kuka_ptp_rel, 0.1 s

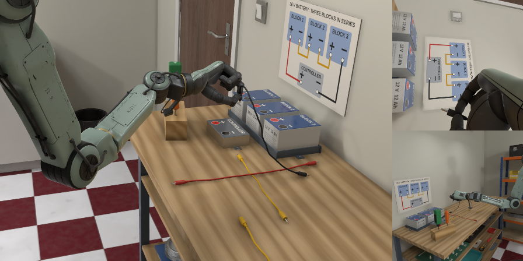R joints -60 15 94 -67 -42 9, 563 492 1071, 91 -14 -38, 33 81 49, 0, tips 23 43 128, 25 67 130, 8 55 75, -14 52 67. Torso joints 707. Base. Camera 375 -802 1530, 4 91 -40, 100 -3 4

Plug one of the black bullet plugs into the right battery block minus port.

PTP_REL {A1 1.70, A2 1.78, A3 -3.73, A4 -1.33, A5 2.08, A6 -0.90}
